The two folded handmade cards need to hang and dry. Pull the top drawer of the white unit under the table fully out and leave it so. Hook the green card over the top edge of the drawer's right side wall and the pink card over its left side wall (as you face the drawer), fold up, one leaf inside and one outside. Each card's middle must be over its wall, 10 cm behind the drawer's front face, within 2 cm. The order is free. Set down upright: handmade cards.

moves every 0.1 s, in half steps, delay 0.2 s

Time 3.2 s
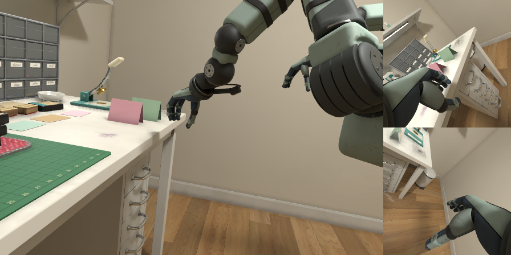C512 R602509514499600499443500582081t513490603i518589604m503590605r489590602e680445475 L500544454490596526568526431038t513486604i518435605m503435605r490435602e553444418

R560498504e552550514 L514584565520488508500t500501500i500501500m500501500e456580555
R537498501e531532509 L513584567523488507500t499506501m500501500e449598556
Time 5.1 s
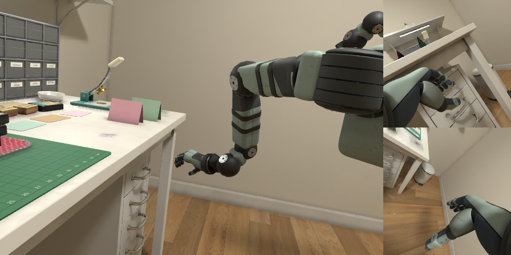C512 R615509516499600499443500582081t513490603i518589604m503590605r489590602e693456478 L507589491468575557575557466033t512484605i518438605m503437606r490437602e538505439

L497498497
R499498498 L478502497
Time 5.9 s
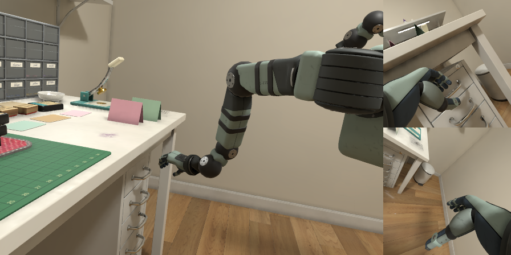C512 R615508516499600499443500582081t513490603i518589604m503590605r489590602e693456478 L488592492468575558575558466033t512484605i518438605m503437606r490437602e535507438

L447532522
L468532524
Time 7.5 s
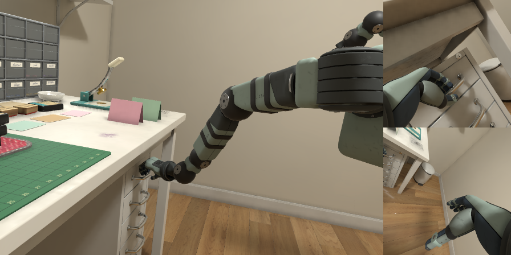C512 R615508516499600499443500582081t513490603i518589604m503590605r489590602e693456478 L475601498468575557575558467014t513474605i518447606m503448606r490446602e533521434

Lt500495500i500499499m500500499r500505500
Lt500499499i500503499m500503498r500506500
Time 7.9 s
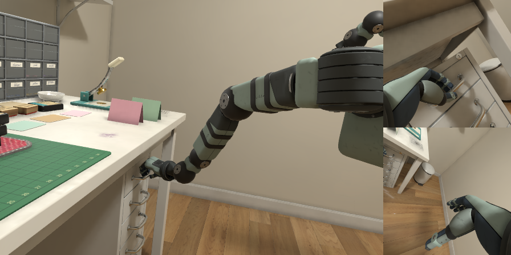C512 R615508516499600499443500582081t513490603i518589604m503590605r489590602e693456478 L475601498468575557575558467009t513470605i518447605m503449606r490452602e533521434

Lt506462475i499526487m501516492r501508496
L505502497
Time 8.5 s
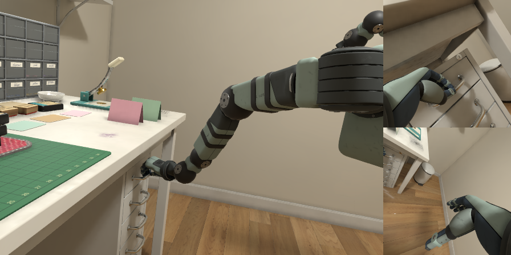C512 R615508516499600499443500582081t513490603i518589604m503590605r489590602e693456478 L476600498467575558574558467000t516463602i517452605m505451606r489454603e533520434

L607506478e531492516
L610506477e533500514
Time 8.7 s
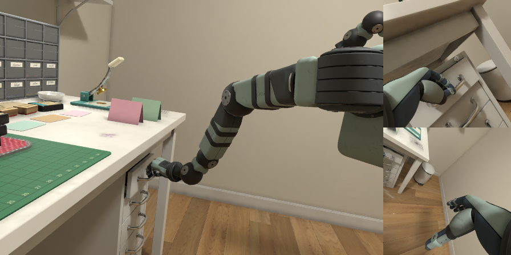C512 R615509516499600499443500582081t513490603i518589604m503590605r489590602e693456478 L485600496468575558574558467000t516463602i517453605m500451606r489454603e536517437

L611506478e527510508
L609506479
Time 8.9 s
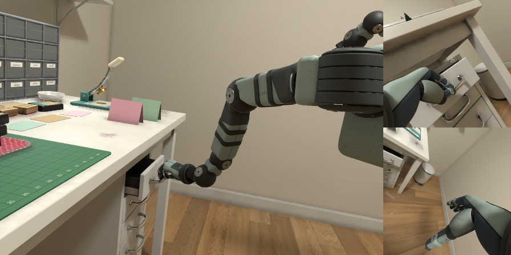C512 R615508516499600499443500582081t513490603i518589604m503590605r489590602e693456478 L496600494468575558574558467000t516463602i517453605m500452606r489454603e539516438

L611508480e516534496
L611508480e504548487
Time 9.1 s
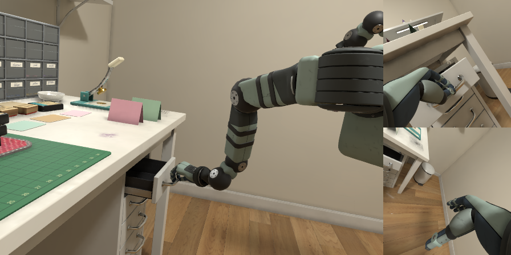C512 R615508516499600499443500582081t513490603i518589604m503590605r489590602e693456478 L507600492468575558574558467000t516463602i517453605m500452606r489454603e541517439

L591506484e499550483
L569508488499500498500e494548479
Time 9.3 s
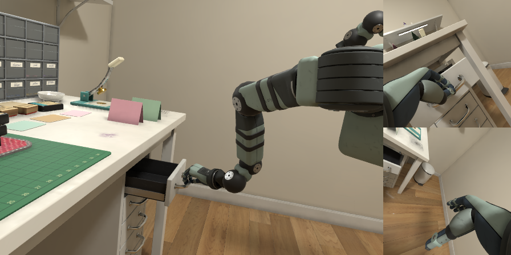C512 R615508516499600499443500582081t513490603i518589604m503590605r489590602e693456478 L515600491467575558574558467000t516463602i517453605m500451606r489454603e542519438

L561510492499502498500e470554462
L559508491501500498500e464560453
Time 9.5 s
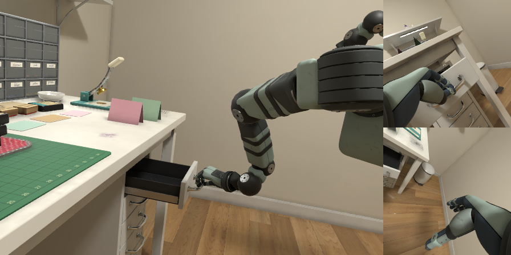C512 R615508516499600499443500582081t513490603i518589604m503590605r489590602e693456478 L527600488467575557574558466000t516463602i517453605m500452606r489454603e540527435

L567506491e485566454
R500500500 L583506488e508566461
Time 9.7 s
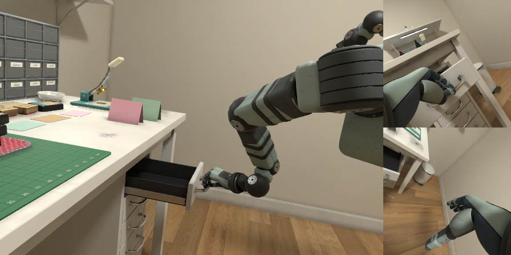C512 R615508516499600499443500582081t513490603i518589604m503590605r489590602e693456478 L532600487468575557574558466000t516463602i517453605m500452606r489454603e535533429

L586504487e517554472
L576504490e521534486
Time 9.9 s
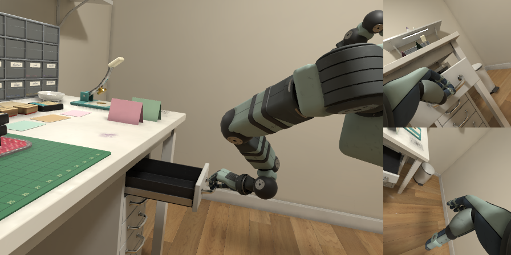C512 R615508516499600499443500582081t513490603i518589604m503590605r489590602e693456478 L538600486467575557574558467000t516463602i516453605m500451606r489453603e535541424

L559504493e518518495
L545504495e515510500
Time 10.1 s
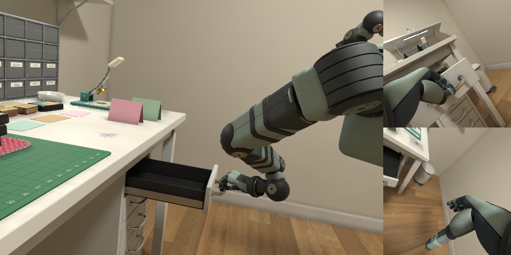C512 R615508516499600499443500582081t513490603i518589604m503590605r489590602e693456478 L546600484467575557574558467000t516463602i517453605m500451606r489454603e537545422

L528504498
hold
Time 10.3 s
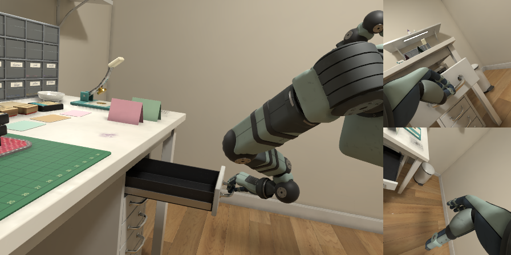C512 R615508516499600499443500582081t513490603i518589604m503590605r489590602e693456478 L551600483467575557574558467000t516463602i516453604m500451606r489454603e537546421

L516504501
L516504501
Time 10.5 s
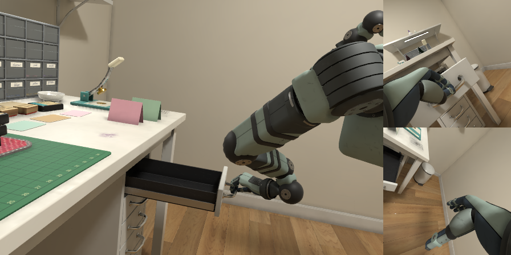C512 R615508516499600499443500582081t513490603i518589604m503590605r489590602e693456478 L552600483466575557574559467000t516462602i516452605m500451606r489452603e537546421

Lr501509496
R502500501 L514504502t502476484i500517491m504511494r501505497
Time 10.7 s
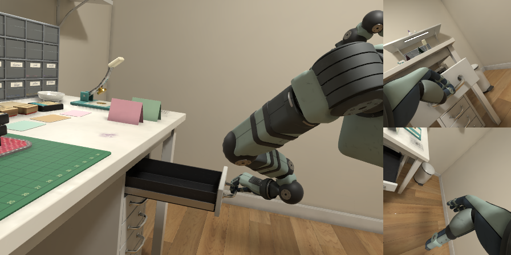C512 R615508516499600499443500582081t513490603i518589604m503590605r489590602e693456478 L552600483466575557574559467000t516462602i516452605m500450606r489452603e537546421

L510506501t498502499i501501498m504499498r500493500
L509504499t497528505i500486500m502488499r499483500
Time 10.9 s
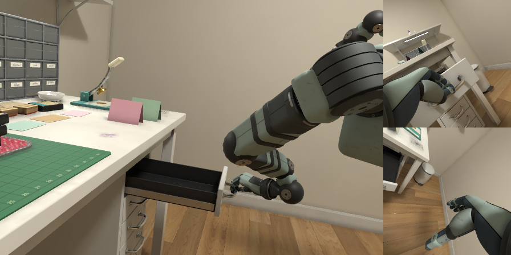C512 R615508516499600499443500582081t513490603i518589604m503590605r489590602e693456478 L552600484466575557574559467000t516455599i517451605m499450606r489452603e538546421

L504502499t497533506i500483500m501487499r500487499e494490506
L498500499i500485501m501487499r501491499e492488506
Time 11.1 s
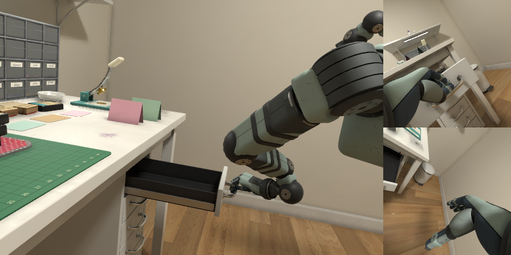C512 R615508516499600499443500582081t513490603i518589604m503590605r489590602e693456478 L553601484467575557574558467000t516456599i518449605m502446606r489447603e538546422

R499498498 Li500493500m501492499r501494499e494492505
R497498495 L497498495m501497500
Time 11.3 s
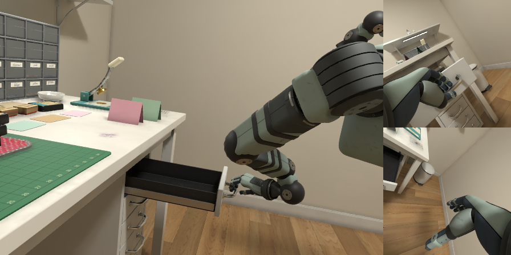C512 R616508516499600499443500582081t513490603i518589604m503590605r489590602e693456478 L553601484467575557574558466030t513480604i518437605m502438605r489438603e537545422

L500494494
R501498498 L507482485501502498500m500501500
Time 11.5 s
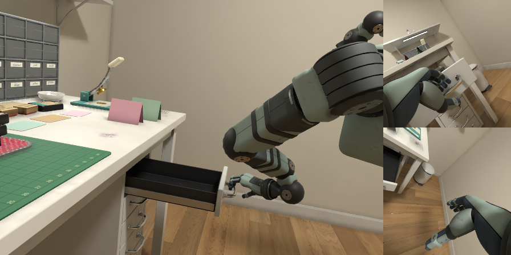C512 R615508516499600499443500582081t513490603i518589604m503590605r489590602e693456478 L553601484467575557575558467041t513487604i518433605m503432605r489434602e537545422

L514466475m500501500
L506444468497506503500e454502465
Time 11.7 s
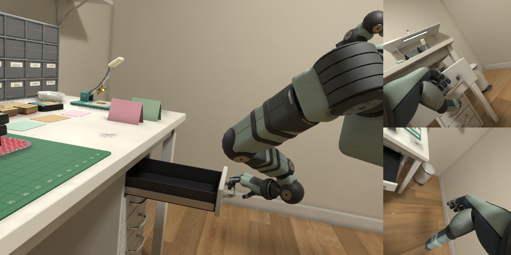C512 R615508516499600499443500582081t513490603i518589604m503590605r489590602e693456478 L553600483467575557575558467042t513487604i518433605m503432605r489433602e535545421

R499498496 L487422467492510506500e435488459
L461412478485516508500
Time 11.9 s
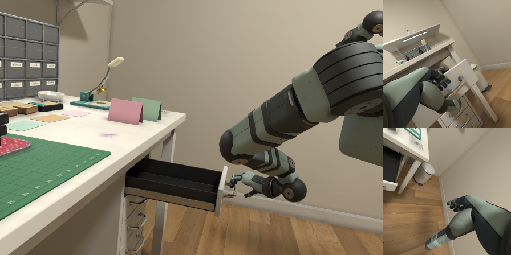C512 R615508516499600499443500582081t513490603i518589604m503590605r489590602e693456478 L555596480468576557575557466042t513488604i518433605m503433605r489433602e531546417

L440414492480522511500
L428414503479526514500
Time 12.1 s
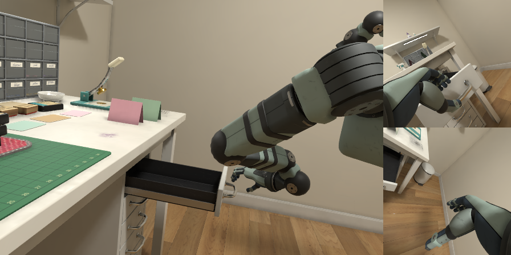C512 R615508516499600499443500582081t513490603i518589604m503590605r489590602e693456478 L552587477469577555572557460042t513488604i518433605m503433605r489433602e523544412

L425416504479528514500
L426418502478528512500
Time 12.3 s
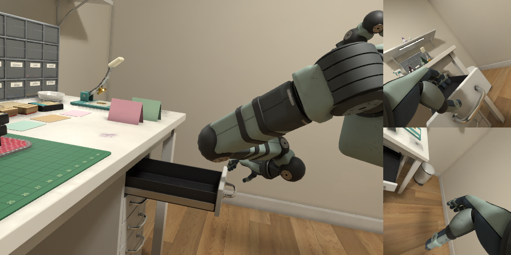C512 R615508516499600499443500582081t513490603i518589604m503590605r489590602e693456478 L545578477470580551565557449042t513488604i518433605m503433605r489433602e515538407

L426418502478526512500e433390465
L432426502479524513500e445354475
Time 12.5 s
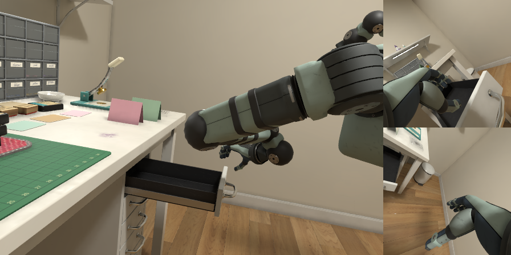C512 R615508516499600499443500582081t513490603i518589604m503590605r489590602e693456478 L537570477471583548557555439042t513488604i518433605m503433605r489433602e507529403

L441438501482520511500e460340473
L446444500483516507500e470370455
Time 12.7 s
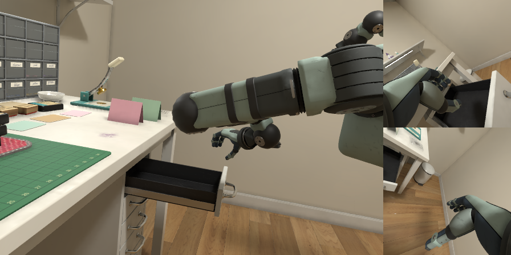C512 R615508516499600499443500582081t513490603i518589604m503590605r489590602e693456478 L529561478472585544548552429042t513488604i518433605m503433605r489433602e501514400

L441440503483518507500e478398437
L429432506480524511500
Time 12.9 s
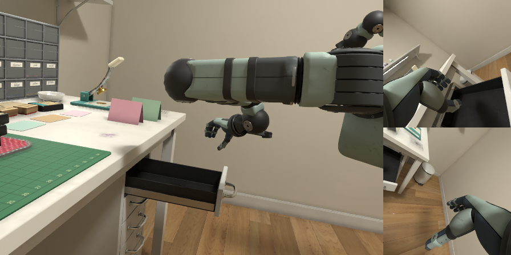C512 R615508516499600499443500582081t513490603i518589604m503590605r489590602e693456478 L523555478471587540541549423042t513488604i518433605m503433605r489433602e497500396

L418428508478526512500
L412432508477528514500
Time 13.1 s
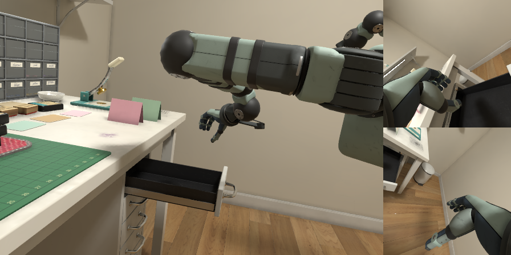C512 R615508516499600499443500582081t513490603i518589604m503590605r489590602e693456478 L519550478472588537537546419042t513488604i518433605m503433605r489433602e496495392

L409440512477528514500
L404446512477528514500
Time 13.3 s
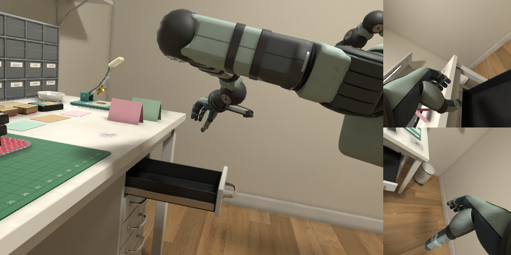C512 R615508516499600499443500582081t513490603i518589604m503590605r489590602e693456478 L507541479471590531524538411042t513488604i518433605m503433605r489433602e495487381

L400454513478528512500
L397462515478526512500
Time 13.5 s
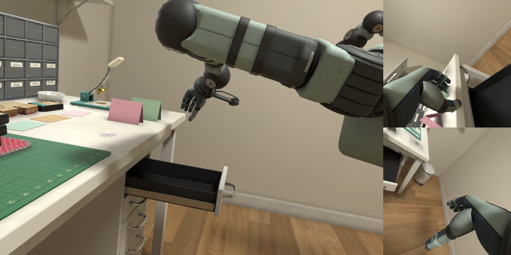C512 R615508516499600499443500582081t513490603i518589604m503590605r489590602e693456478 L497535480469591526513531406042t513488604i518433605m503433605r489433602e495484379

L397470516477526514500
L396476518479524514500e513486554
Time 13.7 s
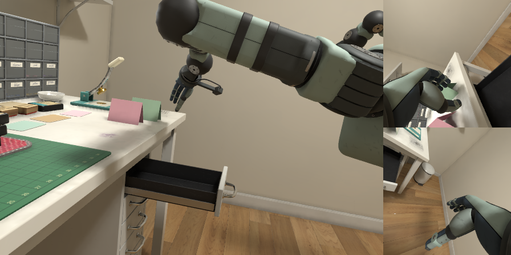C512 R615508516499600499443500582081t513490603i518589604m503590605r489590602e693456478 L489532481468592522505525403042t513488604i518433605m503433605r489433602e496483378

L401484516481522513500
L412492515483520509500
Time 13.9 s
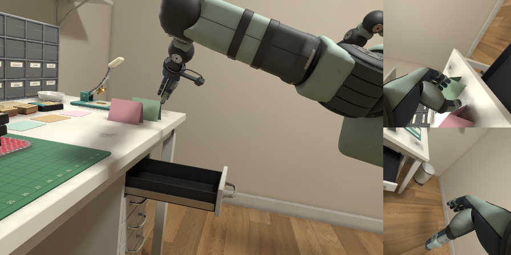C512 R615508516499600499443500582081t513490603i518589604m503590605r489590602e693456478 L475528483465592516492515401042t513488604i518433605m503433605r489433602e497479385

L428494511487516509500
L443496510489512507500
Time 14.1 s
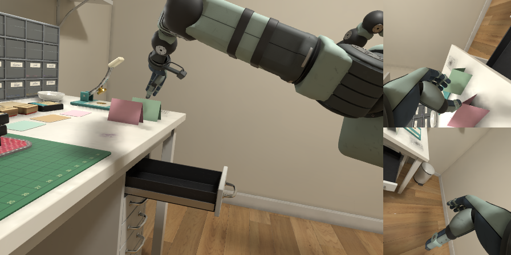C512 R615508516499600499443500582081t513490603i518589604m503590605r489590602e693456478 L465527484463592513484507402042t513488604i518433605m503433605r489433602e499478392

L461496505494506505500
hold
